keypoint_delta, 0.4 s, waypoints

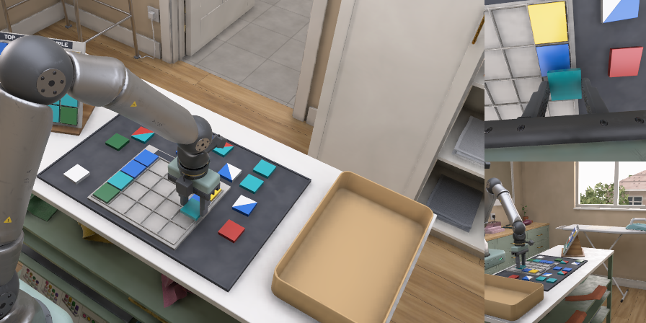R -52 903 763, 1 100 1, 84 0 -54, 45. Base. Camera 1818, 5 70 71, 100 -7 0

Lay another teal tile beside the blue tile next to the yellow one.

R479506492504500496494500502 B500500500
